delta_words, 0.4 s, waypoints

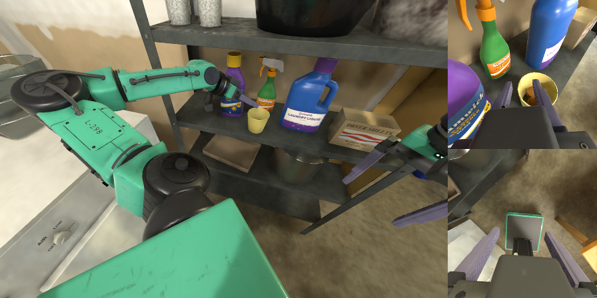R 276 265 117, 0 100 0, 46 0 -89, 80. L 106 302 505, 78 57 27, 41 -14 -90, 36. Camera 709, 0 75 67, 100 0 0

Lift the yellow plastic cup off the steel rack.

R right 1 tipaway 0 L right 11 down 36 away 7 tipnear 5 ccw 2 tipleft 9
